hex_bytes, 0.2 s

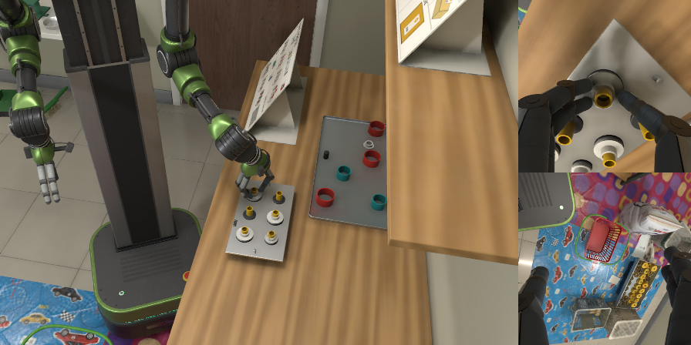R -563 1078 973, 10 94 -33, 29 -34 -89, 126, tips 0 -75 146, 12 74 147, -12 74 147. L 22 1130 1022, 0 100 0, 90 0 43, 28, tips 0 24 145, 12 -22 146, -12 -21 146. Base. Camera 2012, 2 72 70, 100 -3 0

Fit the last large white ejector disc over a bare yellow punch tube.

800800800800800800000800800800800800800800800800800805754800800800C388008008008007F380A800800800800800800
